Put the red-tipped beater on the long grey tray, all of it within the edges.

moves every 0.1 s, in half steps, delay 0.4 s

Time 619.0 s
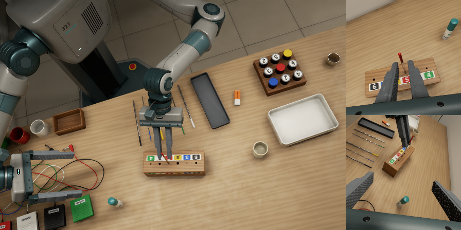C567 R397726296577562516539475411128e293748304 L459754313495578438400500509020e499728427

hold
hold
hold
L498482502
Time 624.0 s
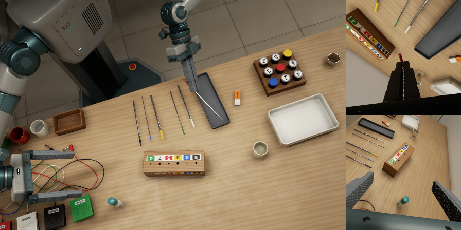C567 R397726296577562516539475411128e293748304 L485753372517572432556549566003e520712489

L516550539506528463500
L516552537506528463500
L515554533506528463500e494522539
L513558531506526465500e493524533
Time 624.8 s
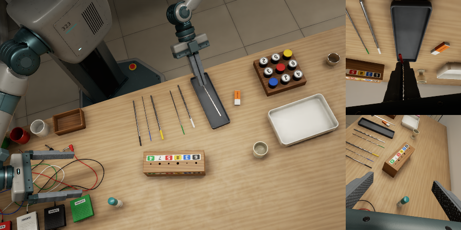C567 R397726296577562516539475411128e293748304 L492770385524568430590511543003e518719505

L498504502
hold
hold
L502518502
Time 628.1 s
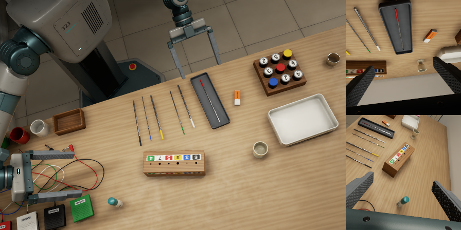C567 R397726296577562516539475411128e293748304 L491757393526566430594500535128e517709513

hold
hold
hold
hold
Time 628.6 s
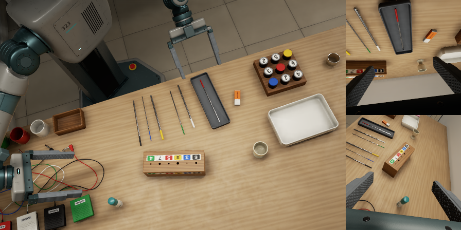C567 R397726296577562516539475411128e293748304 L491757393526566430594500535128e517709513

done
